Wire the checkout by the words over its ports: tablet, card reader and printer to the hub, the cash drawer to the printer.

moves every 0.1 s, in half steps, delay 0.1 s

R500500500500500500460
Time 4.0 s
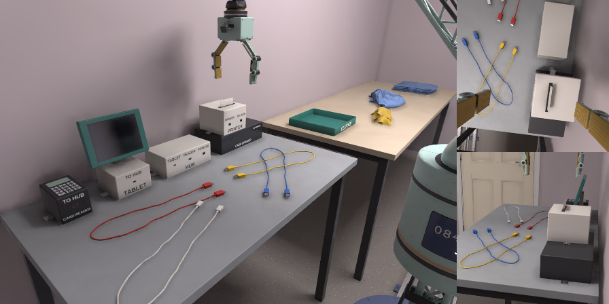C523 R508554570500600500425500567176e587414502

R496506486500516500460
R489518462500542500460
R483532437500558500460
R480540418500562500460
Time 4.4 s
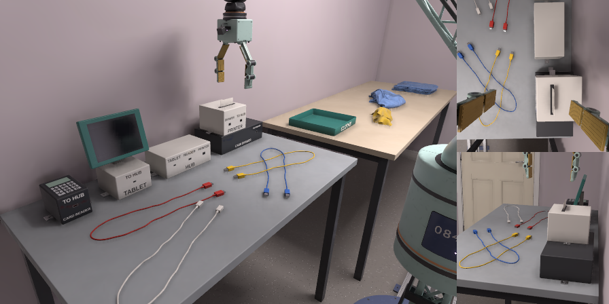C523 R506556565500600500441500581152e586414500

R477544410500560500460
R477544405500560500460
R477546405498562501460
R477546405498562501460
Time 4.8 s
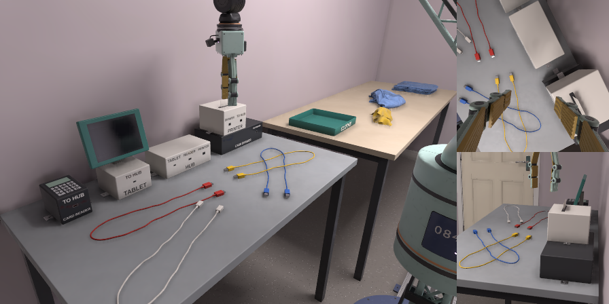C523 R501566545500600501484499599094e582413492

R475546406497560499460
R475546406497560499460
R478546407498562501471
R478546407497562502500
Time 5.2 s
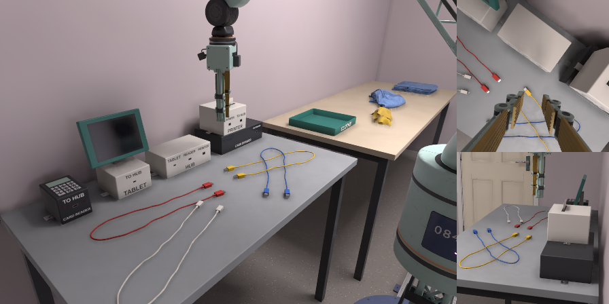C523 R496576524501600501530499595037e575414483

R477546405497562502500
R475546406497562502500
R477544405498562501500
R476546408498562501500
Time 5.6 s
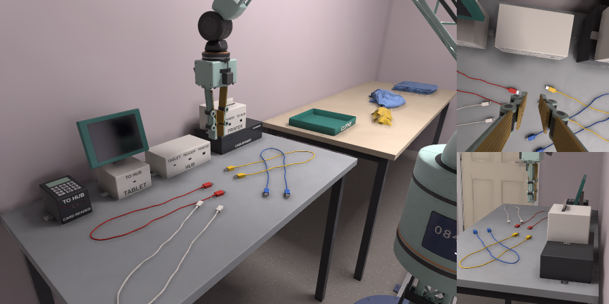C523 R490588501500600501574499567029e565417472

R475548406497560502500
R475546406497560502500
R477546405497562502500
R477548405498562501500
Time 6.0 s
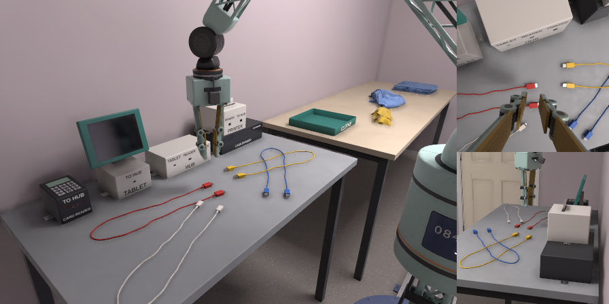C523 R486597484501600501595499532029e559421464

R477548410498562501500
R476552411497562502500
R479550420497562502500
R485542436497562502500
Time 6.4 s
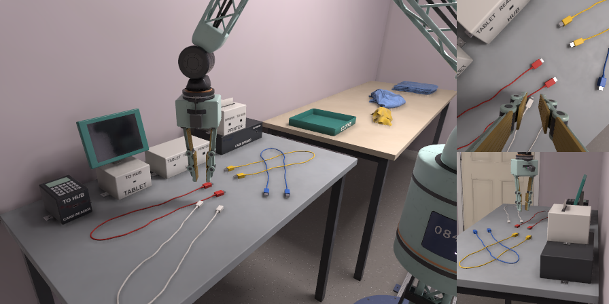C523 R481608464501600501599499486029e550427454

R490528459497546502500
R496512483
hold
R501500502498500501500
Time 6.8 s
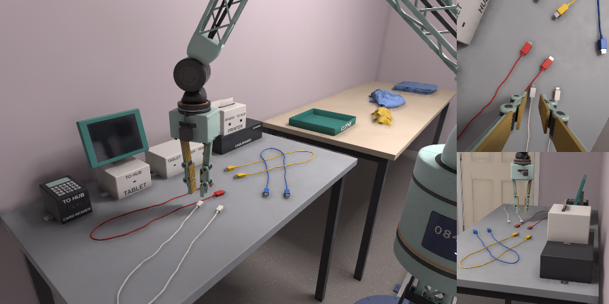C523 R479613456501600500592500460029e545431448

R500500500
hold
hold
R498510501
R498524501
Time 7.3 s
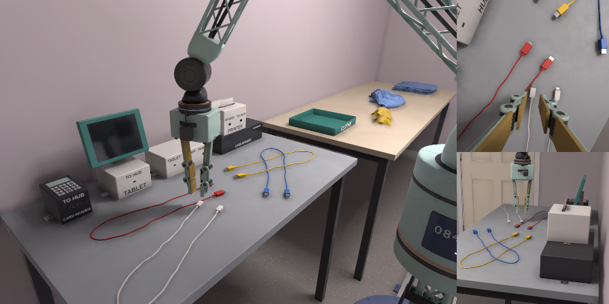C523 R479613457500600500592500460029e545431449

R498536501
R498536501
R498534501
R498534501
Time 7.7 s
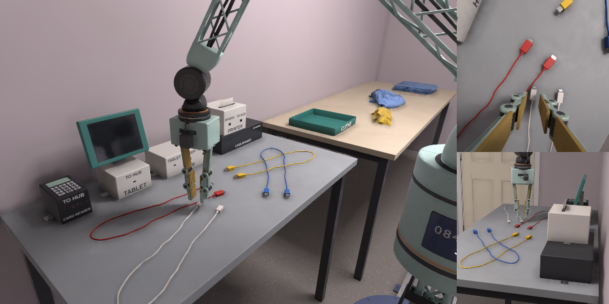C523 R478620457501600500592499460029e540437449

R500524500
hold
hold
R500500500501500502471
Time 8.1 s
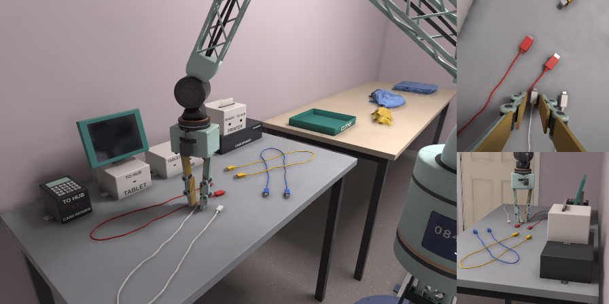C523 R478624457500600500592500460029e539439449

hold
hold
hold
hold
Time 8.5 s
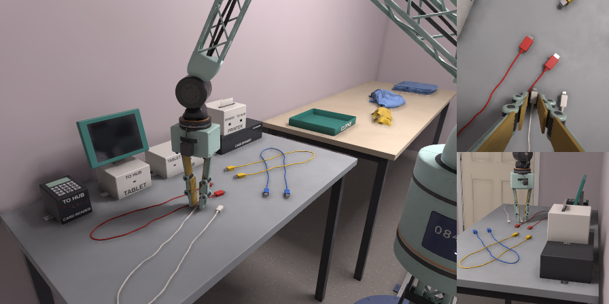C523 R478624457500600500592501460015e539438449

hold
hold
hold
R499476503500496500500
R498450508500488500500
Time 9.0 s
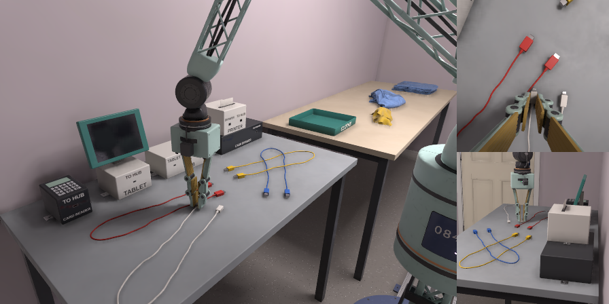C523 R478624457500600500592500460014e540437449

R496438524499472498500
R492448539499458498500
R489462553499452498500
R486472564500450500500
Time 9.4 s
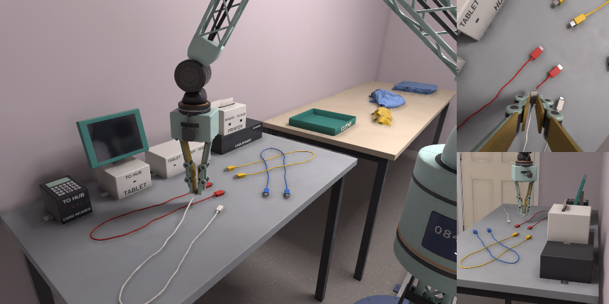C523 R477612463500600500599500484014e546431454

R486488571500450500500
R486498571502452499500
R484500570503452501500
R480502568503452501500
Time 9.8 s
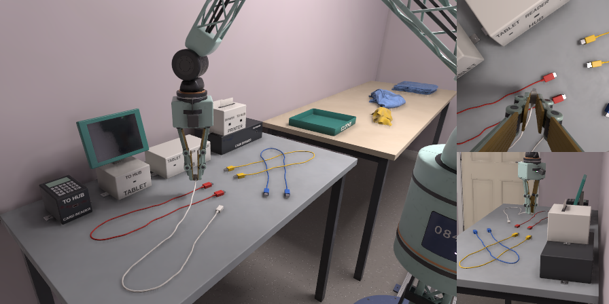C523 R474609478501600499598500521014e546433463

R477506567501450502500
R471510566501450502500
R466512562502452503500
R463514557504454502500
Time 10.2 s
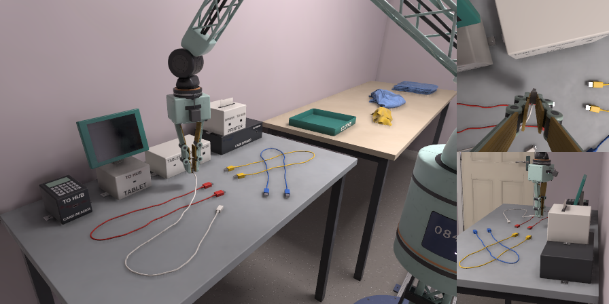C523 R470610491501600499586500552014e544438470

R464518547504462502500
R466516536502472503500
R481510519501484502500
R493504504
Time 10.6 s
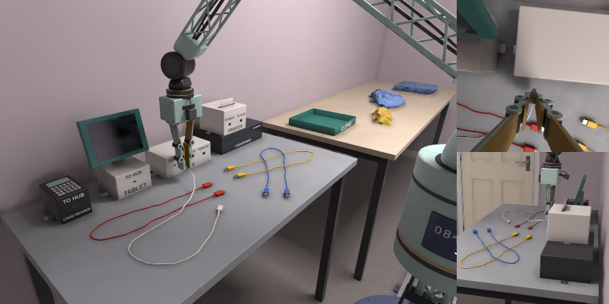C523 R461614502501600499566500575014e540446476

R499500498
hold
R500500500
R497500502
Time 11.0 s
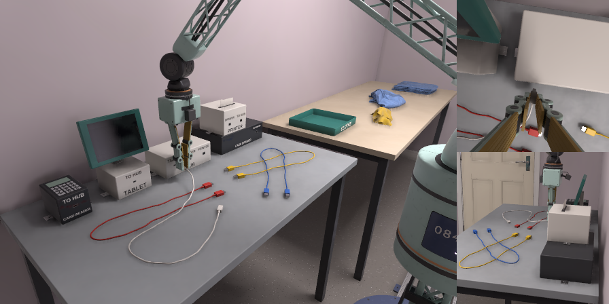C523 R461614502500600500566500576014e540446476

R492500503500500500500
R489500505
R489500505
R489500505500498500500
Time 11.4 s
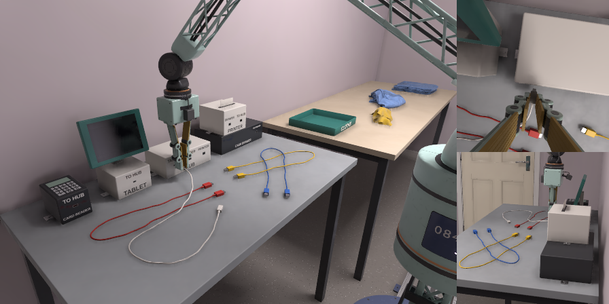C523 R460614503500600500566500576014e539447476

R492502505
R490500507
R491500508501500502500
R491498508
